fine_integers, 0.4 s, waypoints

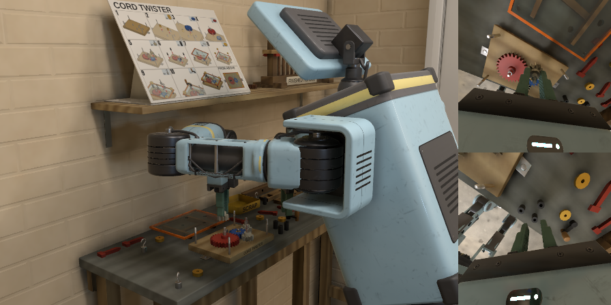R 362 -144 66, 0 0 -100, 79 -61 0, 25. L 469 39 92, 0 0 -100, 27 -96 0, 19. Base. Camera -363 1039 540, 61 -76 -21, -78 -63 -1
36198,-14417,6574,28166,13863,4,2481,46893,3919,9245,-31105,-4351,39,1916,0,0,0

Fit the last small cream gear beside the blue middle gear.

36195,-14394,6597,28168,13863,10,2481,46409,2709,6099,-31052,-4624,69,0,-5,12,2
